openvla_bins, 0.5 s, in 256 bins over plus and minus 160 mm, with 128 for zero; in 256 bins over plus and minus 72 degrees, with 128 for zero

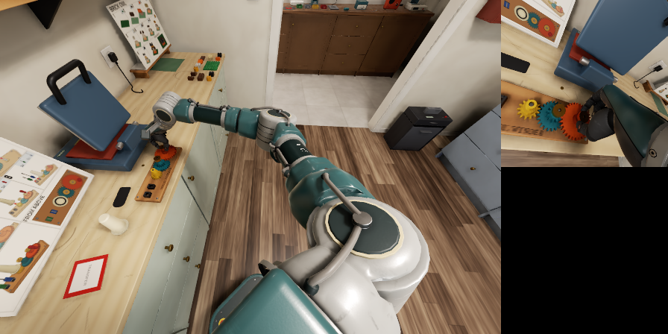R -345 -77 691, -1 60 80, -94 -28 20, 8, tips 14 32 124, 16 65 125, 6 44 69, -10 40 61, -21 40 55. Base. Camera 573, 0 -60 -80

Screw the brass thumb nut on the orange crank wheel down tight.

127 128 129 127 184 202 0 128 127 129 128 129 128 128 128 124 128 128 126 128 129 126 128 128 128
